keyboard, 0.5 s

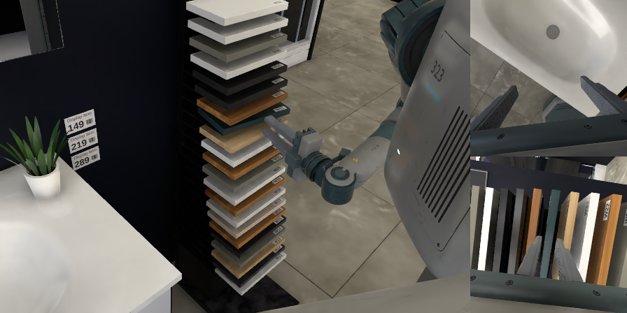R 150 572 888, -55 0 84, 0 100 0, 28. L -306 383 264, 0 100 0, -3 0 100, 128. Camera 1343, 6 61 79, 99 -10 0

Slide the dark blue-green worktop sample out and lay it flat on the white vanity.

R> a8 w14
